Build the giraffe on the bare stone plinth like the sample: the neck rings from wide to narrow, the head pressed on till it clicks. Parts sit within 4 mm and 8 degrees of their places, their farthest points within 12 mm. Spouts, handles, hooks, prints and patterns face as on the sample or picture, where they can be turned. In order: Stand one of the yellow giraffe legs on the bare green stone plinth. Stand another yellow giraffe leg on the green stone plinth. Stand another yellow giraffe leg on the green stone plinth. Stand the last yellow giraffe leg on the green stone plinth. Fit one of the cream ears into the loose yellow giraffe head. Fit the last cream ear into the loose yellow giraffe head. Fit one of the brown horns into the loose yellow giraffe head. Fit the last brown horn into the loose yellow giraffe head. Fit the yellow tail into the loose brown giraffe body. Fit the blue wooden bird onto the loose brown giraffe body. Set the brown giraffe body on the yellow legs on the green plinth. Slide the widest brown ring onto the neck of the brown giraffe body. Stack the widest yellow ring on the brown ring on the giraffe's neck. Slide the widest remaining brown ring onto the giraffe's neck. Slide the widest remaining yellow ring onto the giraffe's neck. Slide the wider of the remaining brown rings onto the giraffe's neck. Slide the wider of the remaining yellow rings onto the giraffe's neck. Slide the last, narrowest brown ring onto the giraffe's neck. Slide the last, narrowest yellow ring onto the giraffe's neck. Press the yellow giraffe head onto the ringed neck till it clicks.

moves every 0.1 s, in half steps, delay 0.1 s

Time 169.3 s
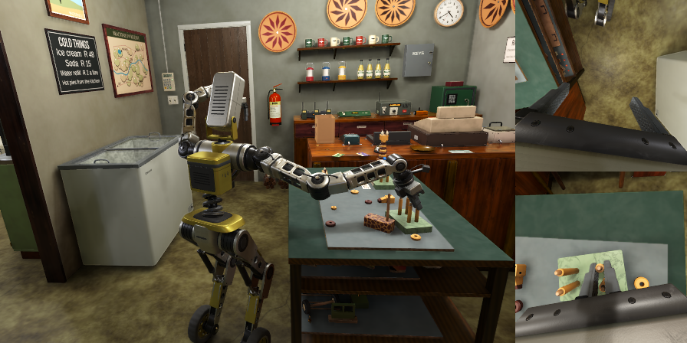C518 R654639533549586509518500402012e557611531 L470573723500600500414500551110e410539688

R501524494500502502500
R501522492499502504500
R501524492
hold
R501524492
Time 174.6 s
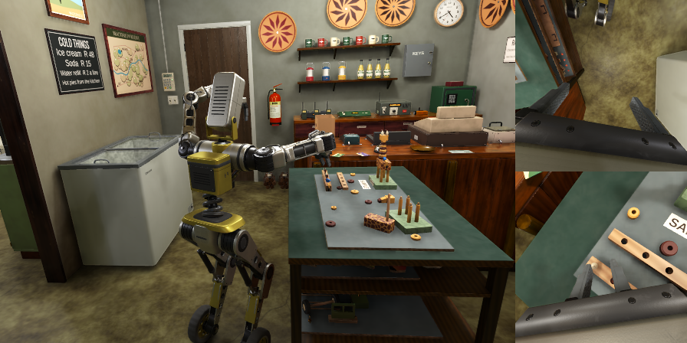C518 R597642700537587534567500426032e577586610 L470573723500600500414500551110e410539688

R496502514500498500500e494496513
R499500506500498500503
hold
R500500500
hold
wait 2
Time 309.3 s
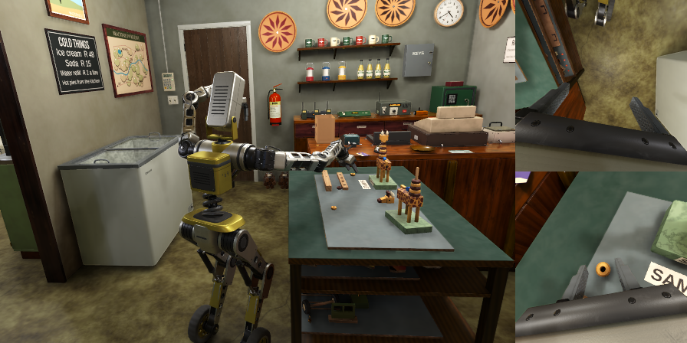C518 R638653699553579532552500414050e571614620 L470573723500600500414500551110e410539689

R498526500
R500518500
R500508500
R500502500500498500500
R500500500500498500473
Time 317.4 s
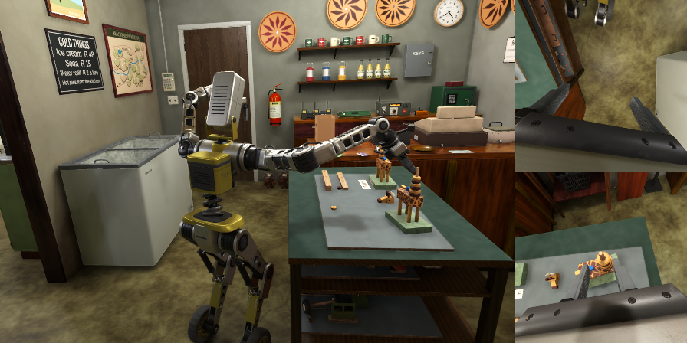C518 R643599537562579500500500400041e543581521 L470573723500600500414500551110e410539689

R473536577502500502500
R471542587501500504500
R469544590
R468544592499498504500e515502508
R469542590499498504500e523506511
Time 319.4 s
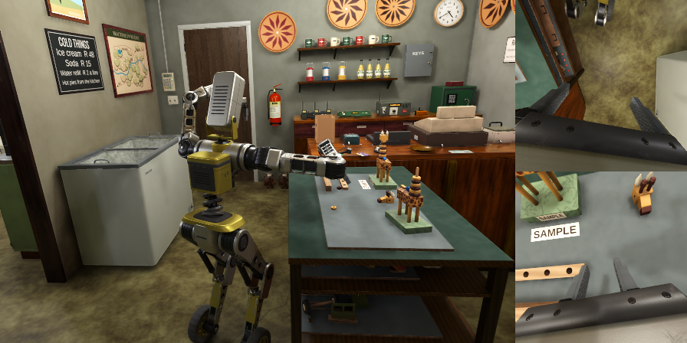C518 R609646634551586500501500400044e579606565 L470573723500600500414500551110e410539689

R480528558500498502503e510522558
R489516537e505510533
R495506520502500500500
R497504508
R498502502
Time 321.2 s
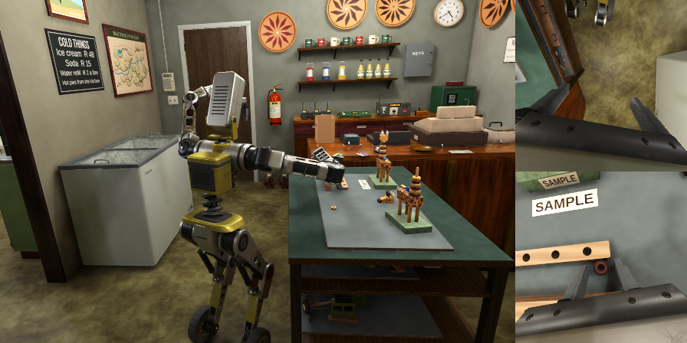C518 R605658646550586501501500400047e580612573 L470573723500600500414500551110e410539689

hold
R500500500500500502473
hold
R500500502500500500500
hold
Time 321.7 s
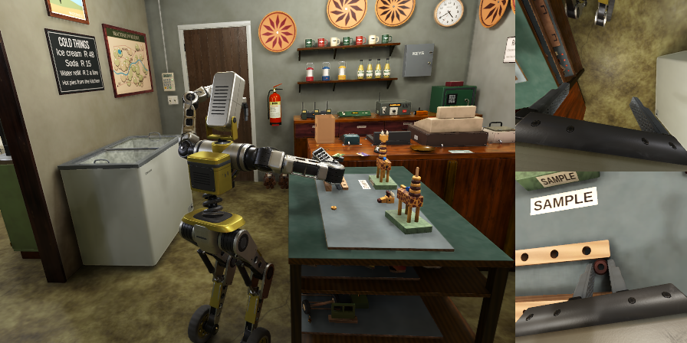C518 R605658646550587501501500400025e580612574 L470573723500600500414500551110e410539689

R500498500
R500488500
R502476498
R503464490
R507454477
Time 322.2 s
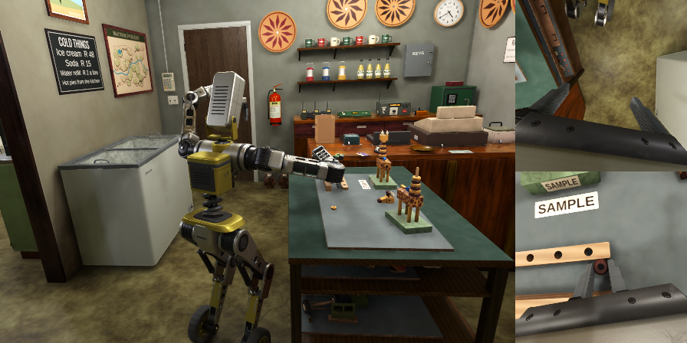C518 R605654645550587501501500400025e580611573 L470573723500600500414500551110e410539689

R517448454
R526444433
R530444419
R530446415
R531450413
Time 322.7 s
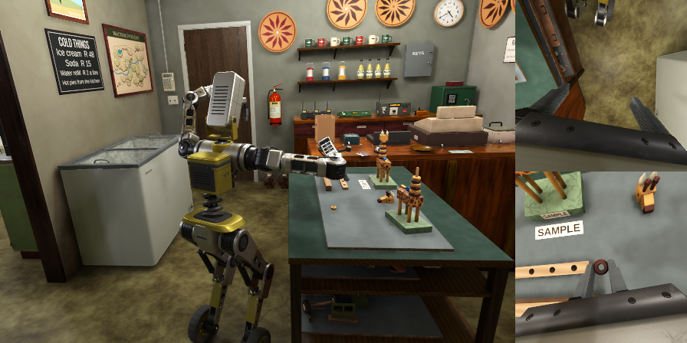C518 R612639627550587501501500400025e576600556 L470573723500600500414500551110e410539689

R531452412
R533454410
R533454410
R533454410
R531454410e453476449
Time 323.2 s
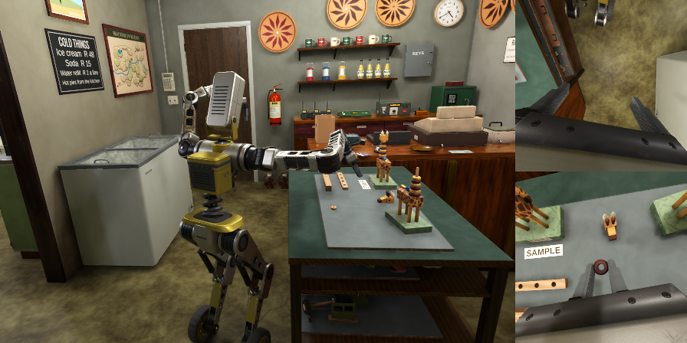C518 R621626603550587501501500400025e564587537 L470573723500600500414500551110e410539689

R531454410500502500500e456480457
R533456410e459482464
R533456410e464488471
R533454410e469492475
R531454410e476492482
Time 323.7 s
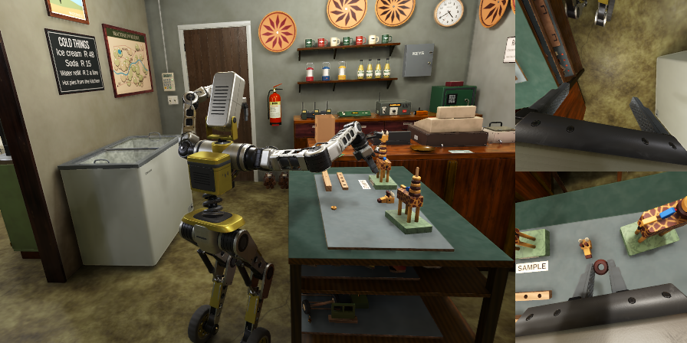C518 R630613578550587501501500400025e553583527 L470573723500600500414500551110e410539689

R531456410e482494487
R533454410e489498492
R533454410
R531456410
R531456412
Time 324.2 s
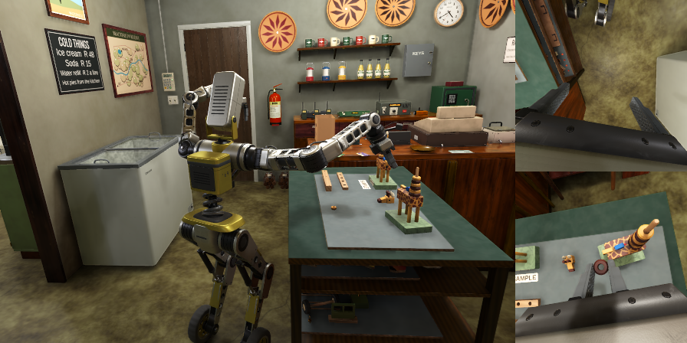C518 R638601553550587501501501400025e551582526 L470573723500600500414500551110e410539689

R530460421
R526466433
R517478454
R510488475
R506492487
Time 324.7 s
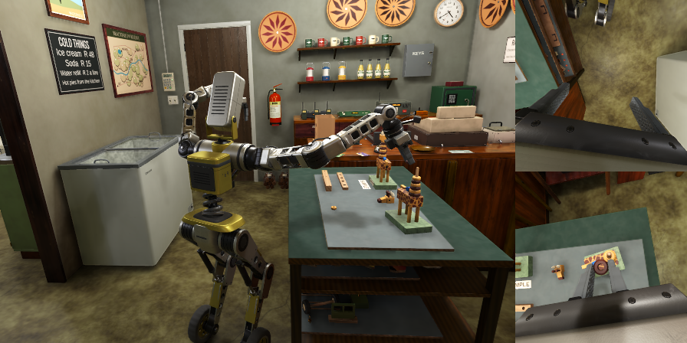C518 R644593537550587501501500400025e554579529 L470573723500600500414500551110e410539689

R503496494
R500498498
R500500500
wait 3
R507502495
R515506492
R524512489
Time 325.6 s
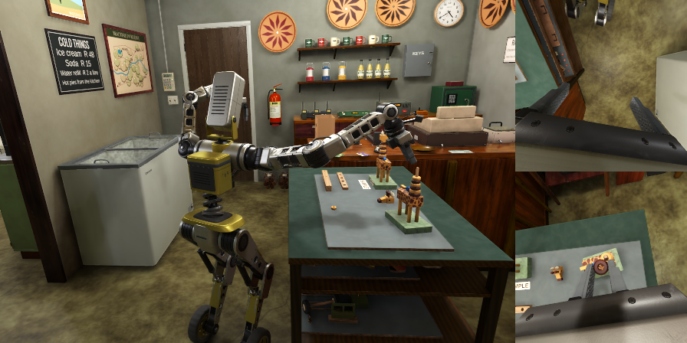C518 R645592535550587501501500400025e555579530 L470573723500600500414500551110e410539689

R526514488
R515514492
R505514497
R500516498
R500520500
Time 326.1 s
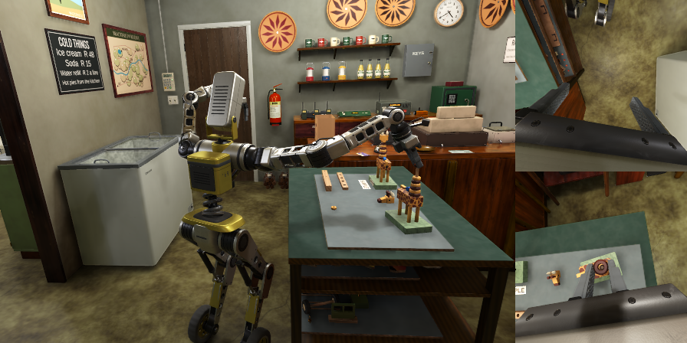C518 R649596533550587500501500400025e557580531 L470573723500600500414500551110e410539689

R500532500
R500538500e494520489
R500530500
R500516502
R498508500
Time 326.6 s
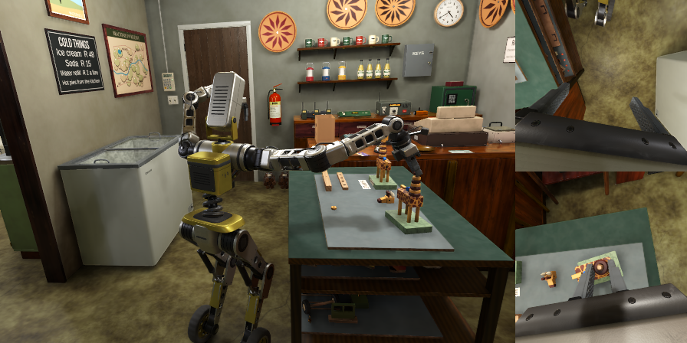C518 R650604533550587500500500400025e555584529 L470573723500600500414500551110e410540688

R500506500
hold
hold
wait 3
R500500500500500500514
hold
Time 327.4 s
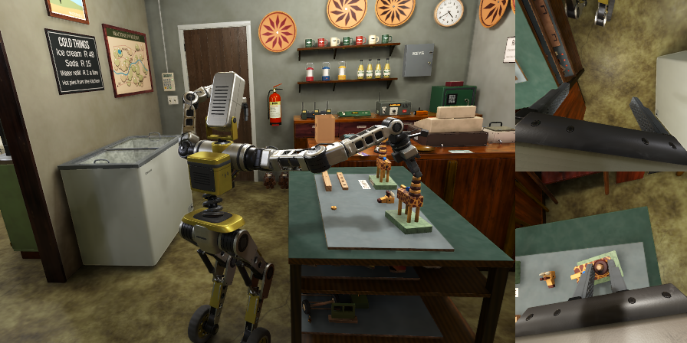C518 R649605534550587500500500400025e555584529 L470573723500600500414500551110e410540688

hold
hold
R496494499
R490486499
R484472500
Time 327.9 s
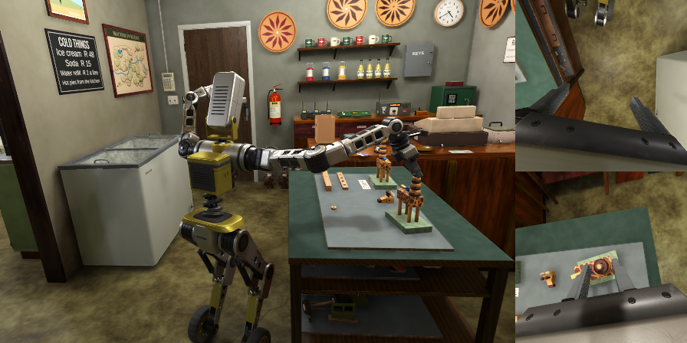C518 R649604534550587500500500400039e555584528 L470573723500600500414500551110e410540688

R478458501
R471462506500502500500
R468482512500506500500
R463508521500514500500
R452534536500520500500
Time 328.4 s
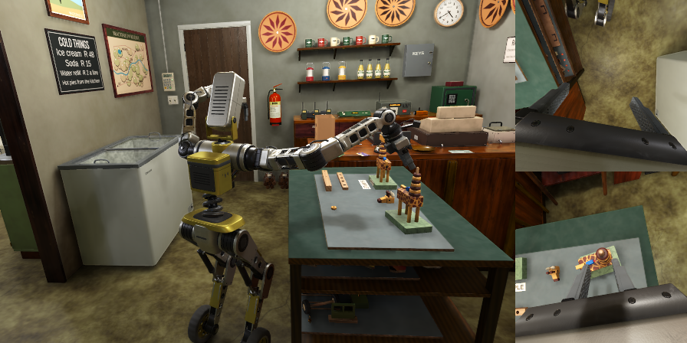C518 R640598536550587497495500400039e549581525 L470573723500600500414500551110e410540688

R443552546500524500500e458514470
R438560550500526500500
R436562553502528500500
R436564553502530502500
R436564553502530502500
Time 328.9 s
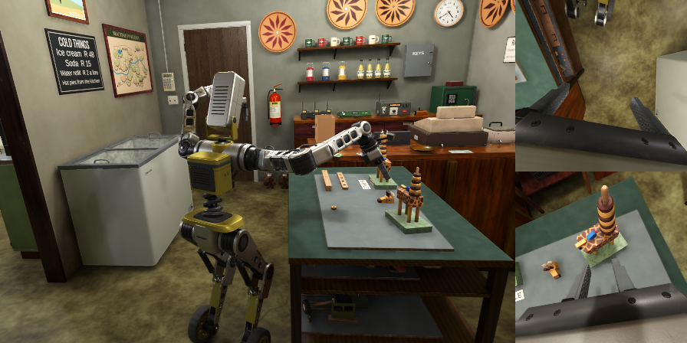C518 R624614550548586485470500405039e539582519 L470573723500600500414500551110e410539689

R433562555500528502500e496500497
R433562555500528500503e508502503
R435562555502530500500e519502509
R436564553502530502500
R434564553500530502500
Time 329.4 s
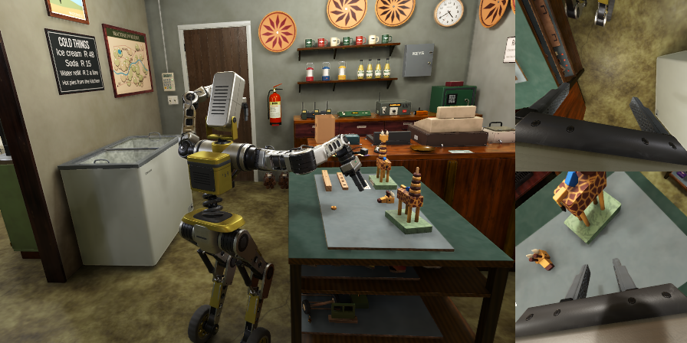C518 R605631565542587473445500416042e542582520 L470573723500600500414500551110e410539689

R434564553500530500500
R435562555502530500500
R438560552502528500500
R445554545500526500500
R457540534500520500503
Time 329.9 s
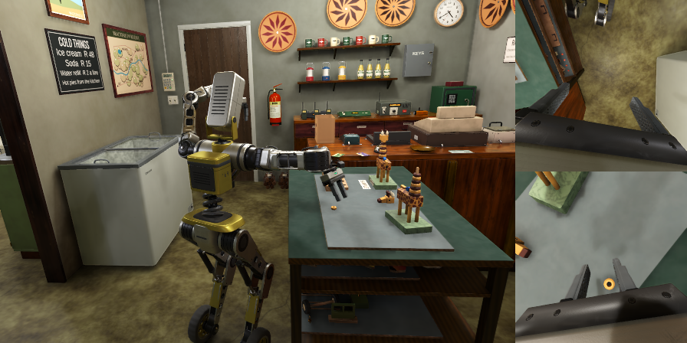C518 R588648579534586462425500434042e557586530 L470573723500600500414500551110e410539689

R473524522500512502500
R486512512502506502500
R495506505502504500500
R498504502
hold
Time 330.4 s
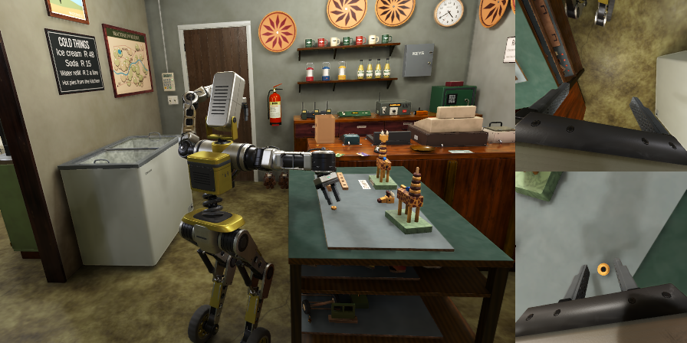C518 R584651582531587461421500439045e561588533 L470573723500600500414500551110e410539689

hold
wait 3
R500506500
R500514500
R500524500
R500530500
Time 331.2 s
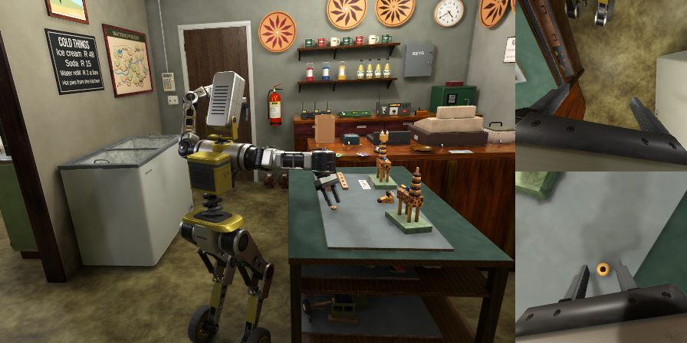C518 R584654582531587461421500439045e562588534 L470573723500600500414500551110e410539689

R500524500
R500516500
R500508500
hold
hold
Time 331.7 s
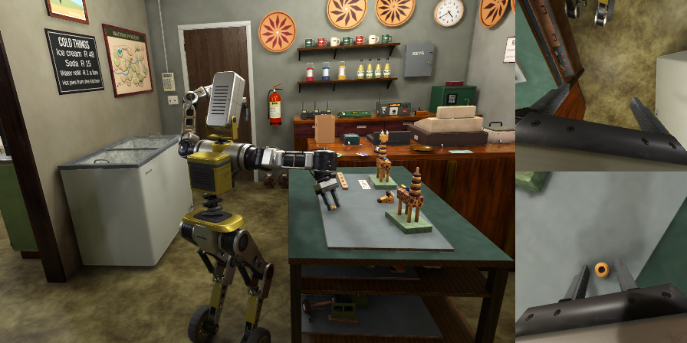C518 R584658582531587461421500439045e563588535 L470573723500600500414500551110e410539689

R500502500500500500473
hold
hold
hold
R502494500
R500484500
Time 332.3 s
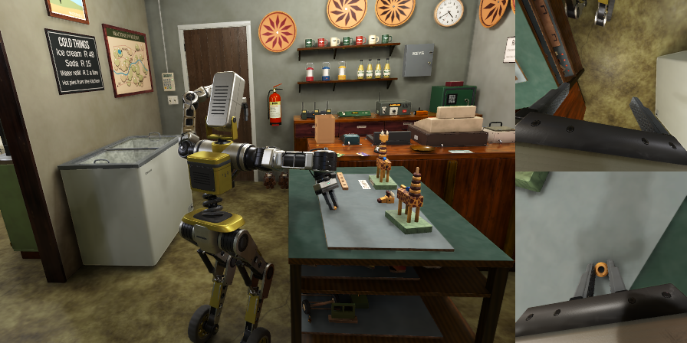C518 R584658582531587460421500439023e562588535 L470573723500600500414500551110e410539689

R505470497500498500500e488502486
R514456490500496500500
R529448478500492500500
R548442462500488500500
R561438452500484500500
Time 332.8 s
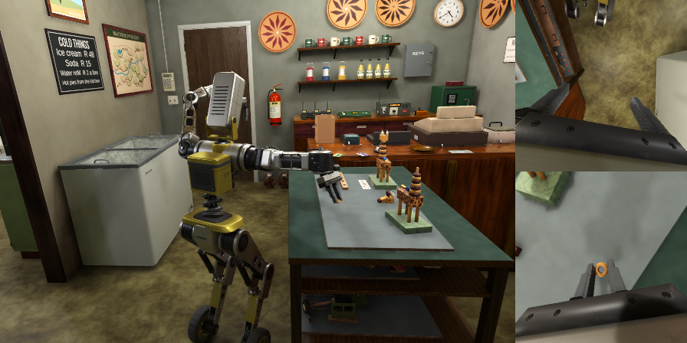C518 R590646577533587463425500434023e555586529 L470573723500600500414500551110e410540688

R566434449500484500500
R566434447498482500500e460492472
R566434447498482500500e467496477
R568436449500482498500e474494484
R568436449500482498500e485498492
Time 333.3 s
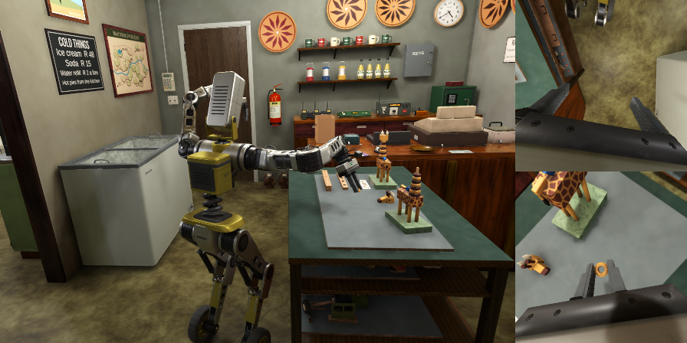C518 R609628563538587469437500423023e545583522 L470573723500600500414500551110e410539689

R566434449498482500500
R566434449498480500500
R566434449498480498500
R566434449500482498500
R568436449500482500500
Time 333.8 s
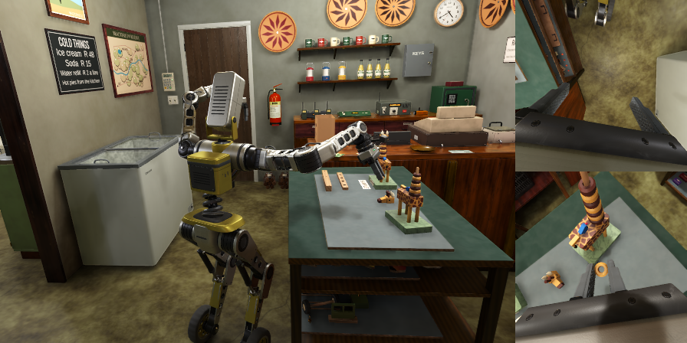C518 R627609549543587476451500413023e546582523 L470573723500600500414500551110e410539689

R568436449498482500500e535500523
R564438451498484498500
R557444456498486498500
R543458468498488498500
R527476482498492500500
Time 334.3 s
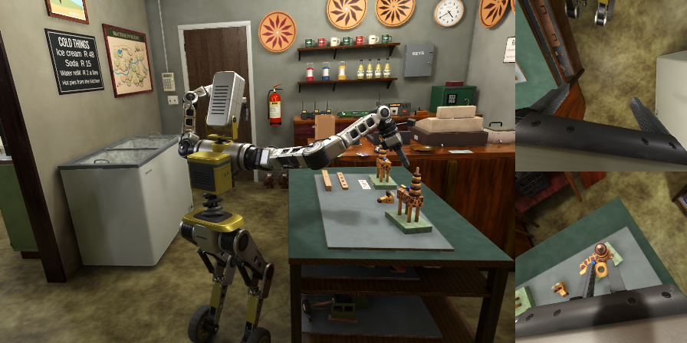C518 R643594536546587483464501407023e556580530 L470573723500600500414500551110e410539689

R514486490498496500500
R507494495
hold
R502500500
hold
